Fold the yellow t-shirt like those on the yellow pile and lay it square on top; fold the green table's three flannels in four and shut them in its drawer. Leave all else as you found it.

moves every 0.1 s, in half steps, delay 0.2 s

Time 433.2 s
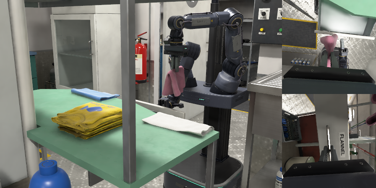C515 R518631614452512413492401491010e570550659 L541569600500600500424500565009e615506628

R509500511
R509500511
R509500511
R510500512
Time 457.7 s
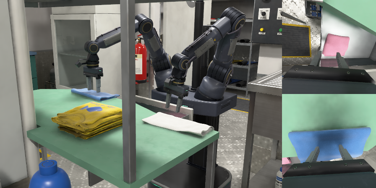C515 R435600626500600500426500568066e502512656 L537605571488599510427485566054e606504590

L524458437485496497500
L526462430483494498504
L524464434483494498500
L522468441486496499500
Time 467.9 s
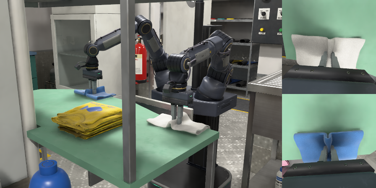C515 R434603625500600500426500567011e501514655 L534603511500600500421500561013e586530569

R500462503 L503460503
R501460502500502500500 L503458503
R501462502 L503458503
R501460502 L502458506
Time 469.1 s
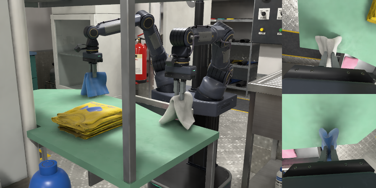C515 R435580626500600500426500568011e504507662 L536579515499600499422500563013e589521575

R508474509 L510476515
R506480508 L509482511
R505486506 L508486509498502501500
R503492503
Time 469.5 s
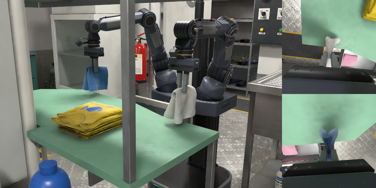C515 R437572628500600500426500567011e507504665 L539572519497600497423500564013e594515579

L503496503500500500500
hold
hold
hold
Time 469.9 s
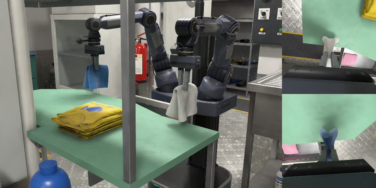C515 R438571629500600500426500568011e507504665 L540571519497600496423500564013e595514579

hold
R501500504
hold
hold
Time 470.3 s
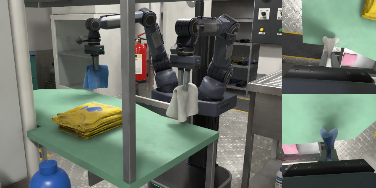C515 R438571629500600500426500567011e507504665 L540571519497600496423500564013e595514579

hold
hold
hold
hold
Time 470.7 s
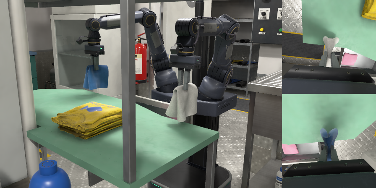C515 R438571629500600500426500567011e507504666 L540571519497600496423500564013e595514579

hold
hold
hold
hold
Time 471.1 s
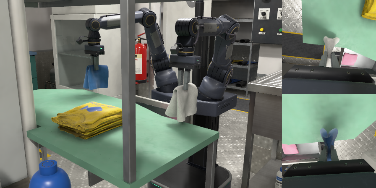C515 R438571629500600500426500567011e507504666 L540571519497600496423500564013e595514579

hold
hold
hold
hold
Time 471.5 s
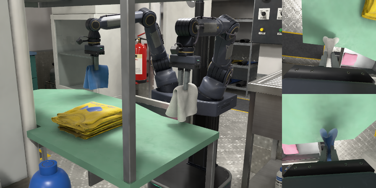C515 R438571629500600500426500567011e507504666 L540571519497600496423500564013e595514579

hold
hold
hold
hold
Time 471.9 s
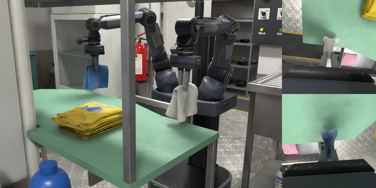C515 R438571629500600500426500567011e507504666 L540571519497600496423500564013e595514579

hold
hold
R506498508
R513500513
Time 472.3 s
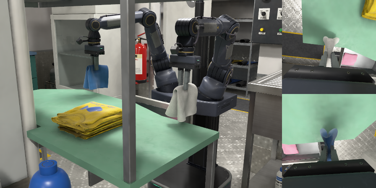C515 R438571629500600500426500567011e507504666 L540571519497600496423500564013e595514579

R517500517
R521500519
R525500524
R528500529
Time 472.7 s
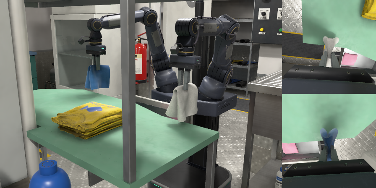C515 R440572631500600500426500567011e510501669 L540571519497600496423500564013e595514579

R532502530e525482524
R536502532e526482525
R538506534e525482531
R539512533e524484532
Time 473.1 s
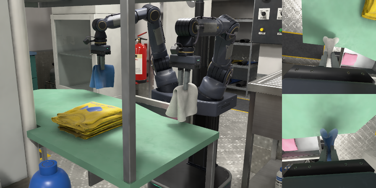C515 R446572636500600500426500568011e514498673 L540571519497600496423500564013e595514579

R537524529501500502500e522488524
R532536523503500503500
R527546517505500503500
R524550511507500505500
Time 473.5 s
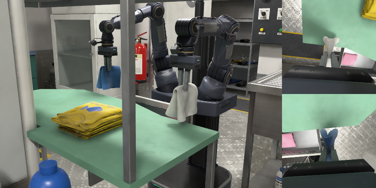C515 R455577643499600500426499567011e520494681 L540571519497600496423500564013e595514579

R521552506506500508500
R517552502508500509500
R513554497509500511500
R511552494510500512500
